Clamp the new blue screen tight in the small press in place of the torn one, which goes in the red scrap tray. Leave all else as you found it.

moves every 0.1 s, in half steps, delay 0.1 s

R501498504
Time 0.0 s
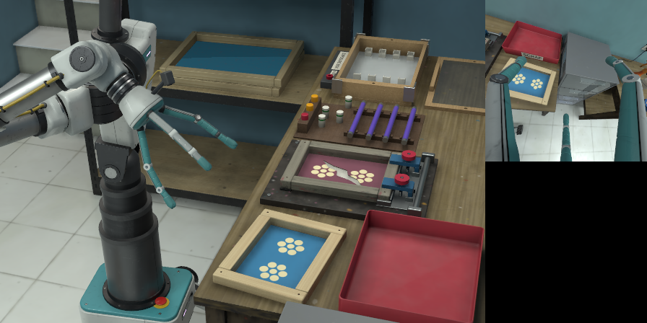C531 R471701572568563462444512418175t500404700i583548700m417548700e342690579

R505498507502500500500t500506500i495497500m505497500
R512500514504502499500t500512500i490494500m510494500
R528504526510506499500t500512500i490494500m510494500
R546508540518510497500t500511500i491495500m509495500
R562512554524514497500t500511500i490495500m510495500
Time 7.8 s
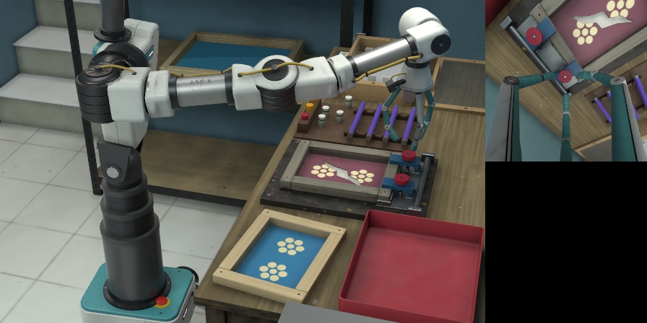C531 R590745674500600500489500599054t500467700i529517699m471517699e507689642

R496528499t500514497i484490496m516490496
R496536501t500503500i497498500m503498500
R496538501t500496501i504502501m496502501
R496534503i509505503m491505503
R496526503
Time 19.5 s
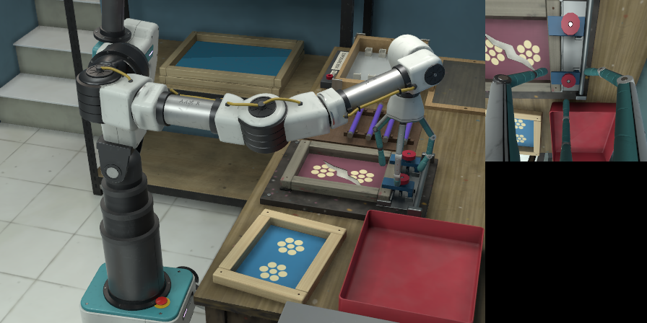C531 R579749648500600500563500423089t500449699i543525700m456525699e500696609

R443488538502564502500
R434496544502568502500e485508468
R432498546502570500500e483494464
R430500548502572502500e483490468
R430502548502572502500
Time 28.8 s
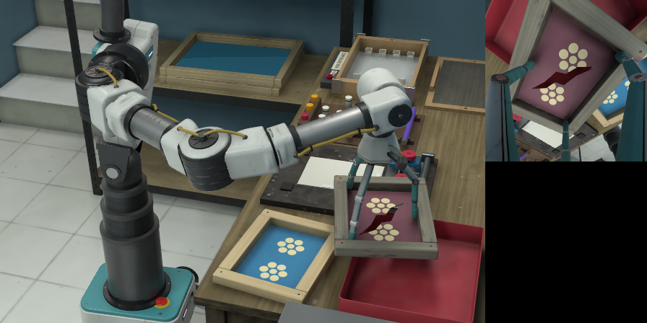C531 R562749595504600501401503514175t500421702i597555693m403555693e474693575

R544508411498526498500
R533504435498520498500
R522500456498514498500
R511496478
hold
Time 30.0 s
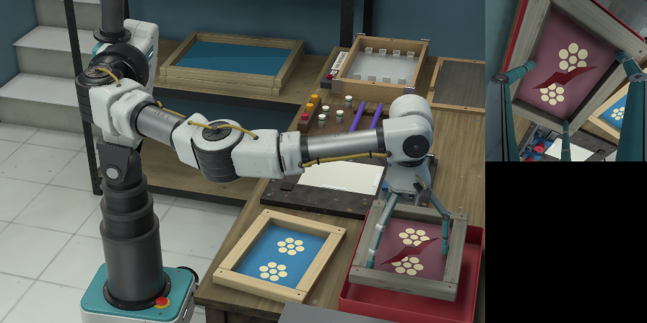C531 R571752578504600500405504531175t500421702i597555693m403555693e479693579

R497538505500500502500
R496550503
R498558502
R498552502
R496542503
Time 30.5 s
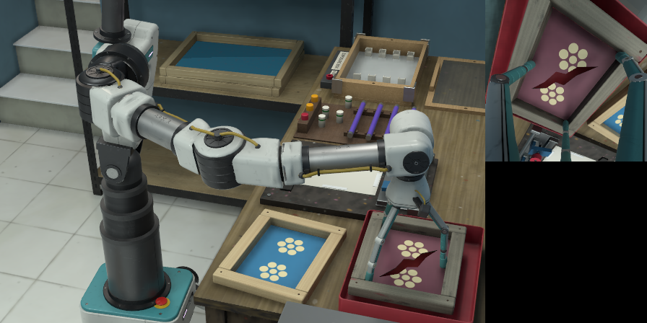C531 R571763578503600500405503531175t500421702i597555693m403555693e479698579

R496528503
R496516503
hold
hold
hold
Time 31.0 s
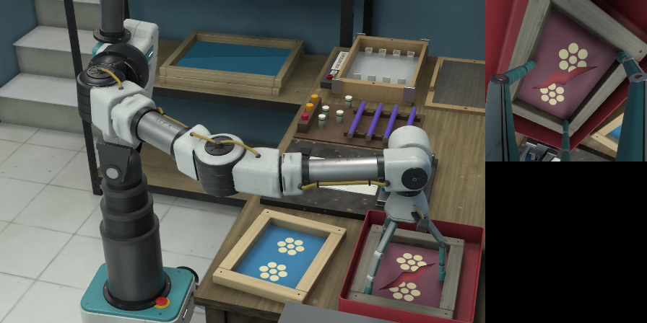C531 R571769578503600499405503531175t500421702i597555693m403555693e479700579

R498496502
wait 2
R493496505t500498498i481490507m519490507
R489494506t500504498i476487507m524487507
R489492506t500506498
R490492503500500502500t500510499i485491502m514492502
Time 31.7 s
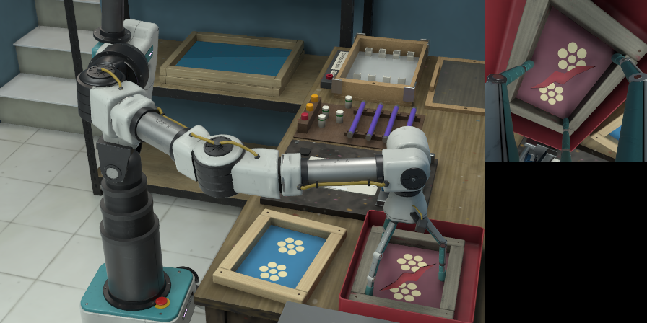C531 R570769578503600500405503531154t500425700i576544699m424544699e478700578

R494492503t500511499i489494500m511494500
R496486503t500512500i490494500m510494500
R497470505t500513500i490494500m510494500
R497454505t500506500i489494500m510494500
R495436505t500504500i489494500m510494500
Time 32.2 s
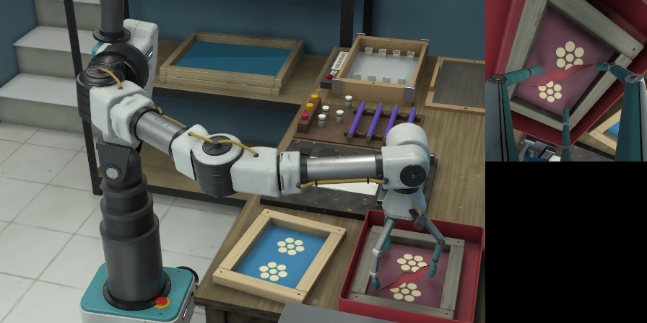C531 R570766579503600500405503531121t500441699i561535699m439535700e478698578

R490426503i490494500m510494500
R477424509500502500500t500511500i490494501m510494501
R458434514500504500500t500527497i470482497m531483497
R430452522500506500500t500498500i499500500m501500500
R405470530500506500500i507504500
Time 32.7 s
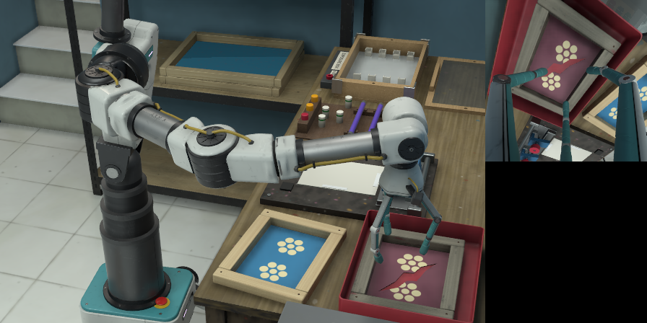C531 R565751580503600499405503532066t500461698i534520699m465520699e473693574

R388486534500508500500e414506437
R380494537500508500500
R376500540500508502500
R377500542500508502500
R377502542500508502500
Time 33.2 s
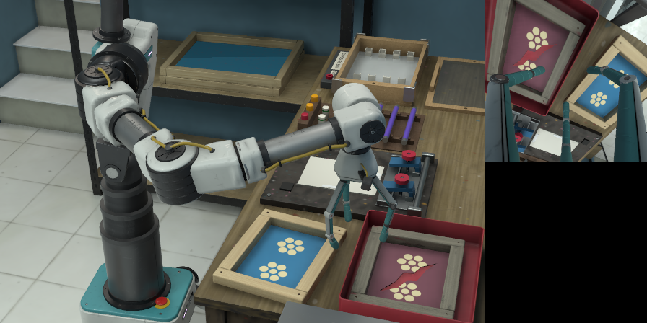C531 R541749587504600498408504538100t500444699i548528700m451528700e453695560

R378504540500508502500
R384514537502508502500
R394522535
R408530531
R423532525
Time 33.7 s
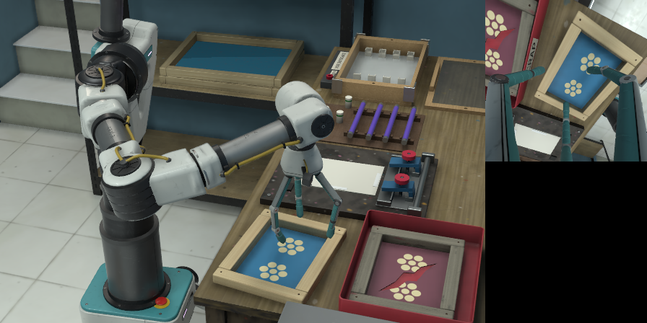C531 R514753595504600498410504543100t500444699i548528700m451528700e435697554

R444526518
R462518514500500502500
R479508509
hold
hold
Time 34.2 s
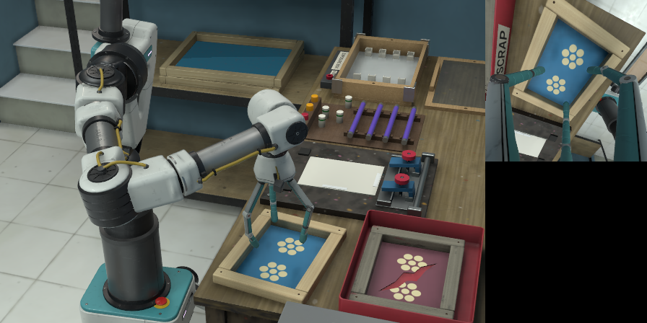C531 R506757597503600498410504543100t500444699i548528700m451528700e429698553

hold
Rt500485500i512507500m487507500
Ri512507501
Ri512507501m488507501
Ri509505501m492505501
Ri509505500m492504501
